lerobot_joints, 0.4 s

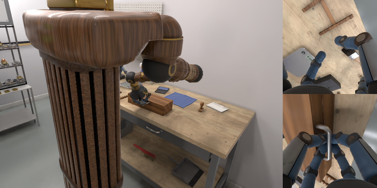R joints -7 74 -106 105 41 -89 -24, 498 258 72, 50 8 -86, -71 60 -36, 8, tips 0 -15 179, 12 -1 178, 0 12 178, -14 -2 178. L joints 91 79 -91 103 79 -91 28, 531 644 174, 0 0 -100, -96 -29 0, 38, tips 0 29 179, 146 0 158, 0 -29 179, -145 0 159. Torso joints 464. Base. Camera -436 -684 724, 64 66 -40, 73 -69 3
{"right_j1.pos": -7.5, "right_j2.pos": 74.4, "right_j3.pos": -106.3, "right_j4.pos": 105.2, "right_j5.pos": 41.1, "right_j6.pos": -89.2, "right_j7.pos": -24.2, "right_grip.pos": 4, "right_thumb_x.pos": 0.0, "right_thumb_y.pos": -15.4, "right_thumb_z.pos": 179.0, "right_index_x.pos": 12.5, "right_index_y.pos": -0.7, "right_index_z.pos": 177.7, "right_middle_x.pos": -0.4, "right_middle_y.pos": 12.0, "right_middle_z.pos": 177.6, "right_ring_x.pos": -13.6, "right_ring_y.pos": -1.5, "right_ring_z.pos": 178.0, "left_j1.pos": 91.0, "left_j2.pos": 79.4, "left_j3.pos": -91.0, "left_j4.pos": 102.6, "left_j5.pos": 79.2, "left_j6.pos": -91.4, "left_j7.pos": 28.3, "left_grip.pos": 19, "left_thumb_x.pos": 0.0, "left_thumb_y.pos": 28.8, "left_thumb_z.pos": 179.0, "left_index_x.pos": 145.7, "left_index_y.pos": 0.1, "left_index_z.pos": 157.8, "left_middle_x.pos": 0.1, "left_middle_y.pos": -28.5, "left_middle_z.pos": 178.9, "left_ring_x.pos": -144.6, "left_ring_y.pos": 0.0, "left_ring_z.pos": 158.9, "t1.pos": 464.1, "forward.pos": 0.0, "left.pos": 0.0, "turn_left.pos": 0.0}

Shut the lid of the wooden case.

{"right_j1.pos": -5.4, "right_j2.pos": 75.5, "right_j3.pos": -99.1, "right_j4.pos": 104.5, "right_j5.pos": 54.0, "right_j6.pos": -89.3, "right_j7.pos": -31.3, "right_grip.pos": 10, "right_thumb_x.pos": 0.0, "right_thumb_y.pos": -22.0, "right_thumb_z.pos": 178.6, "right_index_x.pos": 20.6, "right_index_y.pos": -0.6, "right_index_z.pos": 178.2, "right_middle_x.pos": -0.4, "right_middle_y.pos": 20.7, "right_middle_z.pos": 178.1, "right_ring_x.pos": -21.6, "right_ring_y.pos": -0.8, "right_ring_z.pos": 178.0, "left_j1.pos": 91.1, "left_j2.pos": 79.5, "left_j3.pos": -91.0, "left_j4.pos": 102.8, "left_j5.pos": 79.2, "left_j6.pos": -91.4, "left_j7.pos": 28.3, "left_grip.pos": 19, "left_thumb_x.pos": 0.0, "left_thumb_y.pos": 28.8, "left_thumb_z.pos": 179.0, "left_index_x.pos": 146.1, "left_index_y.pos": 0.1, "left_index_z.pos": 158.0, "left_middle_x.pos": 0.1, "left_middle_y.pos": -28.6, "left_middle_z.pos": 179.1, "left_ring_x.pos": -146.4, "left_ring_y.pos": 0.0, "left_ring_z.pos": 157.9, "t1.pos": 464.2, "forward.pos": 0.0, "left.pos": 0.0, "turn_left.pos": 0.0}
